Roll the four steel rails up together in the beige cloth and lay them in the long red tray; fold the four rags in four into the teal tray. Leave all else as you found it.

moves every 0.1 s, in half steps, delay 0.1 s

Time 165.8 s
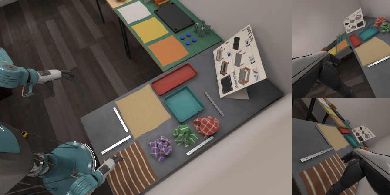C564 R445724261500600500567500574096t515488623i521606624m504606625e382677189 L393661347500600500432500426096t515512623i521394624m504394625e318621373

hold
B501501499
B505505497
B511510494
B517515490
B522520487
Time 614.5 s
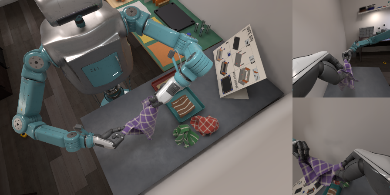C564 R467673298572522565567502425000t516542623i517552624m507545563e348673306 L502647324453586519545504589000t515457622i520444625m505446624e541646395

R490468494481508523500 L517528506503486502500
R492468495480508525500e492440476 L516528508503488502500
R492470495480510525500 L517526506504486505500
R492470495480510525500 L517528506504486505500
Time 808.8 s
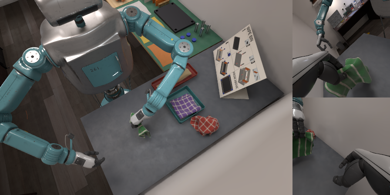C564 R431714274531590530581491442017t515524624i515569625m507543574e335650303 L481709317500600500585500553000t516459623i520443625m505444624e537652390

L502500504500496500500
L517496518501486498500
L533490535504474498500e530478542
L541488544505468496500e534472552
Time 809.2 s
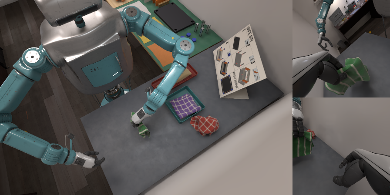C564 R431714274531590530581491442017t515524624i515569625m507543574e335650303 L484708321501600501579498561000t516459623i520443625m505444624e540650394

L542490545505468496500
L541490544505468496500
L541490544505466496500
L542488545505468496500
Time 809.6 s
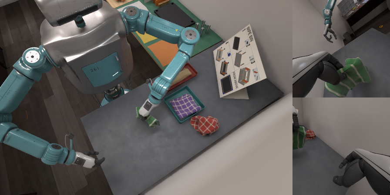C564 R431714274531590530581491442017t515524624i515569625m507543574e335650303 L493706331503600505561494579000t516459623i520443625m505444624e546646406

L542490545505468496500
L541490544507468497500
L540492546508468498500
L539494550511468497500
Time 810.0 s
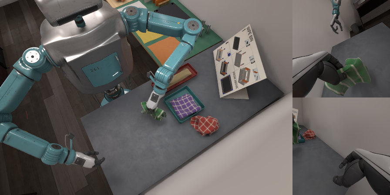C564 R431714274531590530581491442017t515524624i515569625m507543574e335650303 L502704341504599510541489591000t516459623i520443625m505444624e549644418

L540494553511470497500
L538494552511470497500
L539494550514468497500e505480545
L539494550514468497500
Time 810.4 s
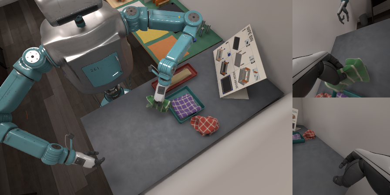C564 R431714274531590530581491442017t515524624i515569625m507543574e335650303 L511703352502598519518481596000t515459623i520443625m505444624e550641429

L539494550513470499500
L538494552511470497500
L538496552511470497500
L537498554510468499500t503479491
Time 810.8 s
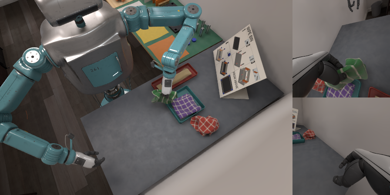C564 R431714274531590530581491442017t515524624i515569625m507543574e335650303 L519701364498596527496473596000t515459623i520443625m505444624e550639440

L536500556509468501500
L535502557509470501500i500515494
L532502558509470501500
L532502558508468503500
